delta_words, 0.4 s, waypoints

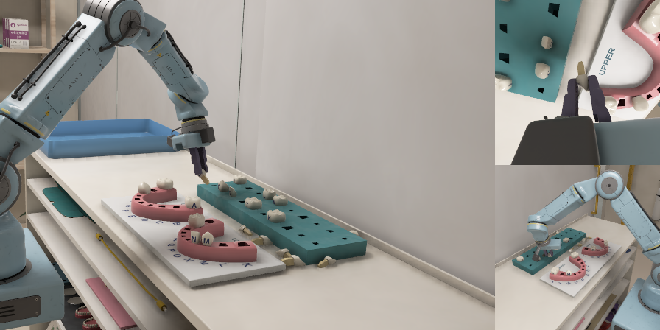R -89 374 1494, 24 94 -24, -51 -9 -85, 15. Base. Camera 471, 1 23 97, 100 -6 0

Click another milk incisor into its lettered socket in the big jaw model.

R left 50 near 70 tipaway 12 ccw 3 tipleft 22 close 15 B500499500
